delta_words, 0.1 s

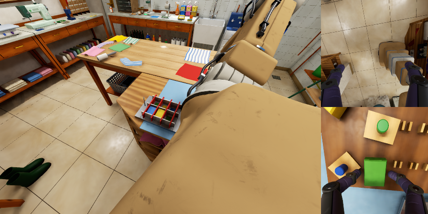R 299 526 506, 0 100 0, -33 0 -95, 58, tips 0 -37 147, 0 37 147. L -442 226 -210, 0 100 0, 50 0 87, 126, tips 0 75 146, 0 -74 147. Base. Head -60 50. Camera 566, 0 77 64, 100 0 0

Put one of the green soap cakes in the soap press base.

R right 0 close 8t500505500i500495500 L right 0 B500500500
